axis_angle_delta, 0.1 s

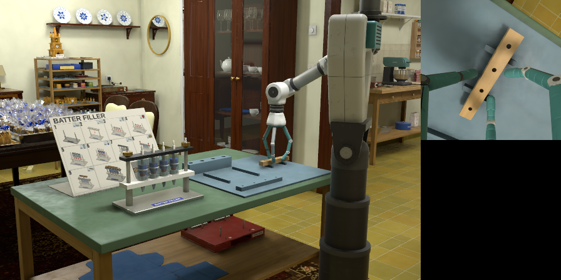R 405 -606 40, -1 0 -100, -92 40 1, 50, tips 0 -31 199, 27 16 199, -27 16 199. Base. Camera -200 1322 507, 42 -89 -19, -90 -43 0

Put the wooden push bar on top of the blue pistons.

position: 0.0 -0.1 -0.6; rotation: -0.29 -0.90 -0.33 0.1; thumb: 0.0 0.0 0.0; index: 0.0 0.0 0.0; middle: 0.0 0.0 0.0
base: 0.0 0.0 0.0
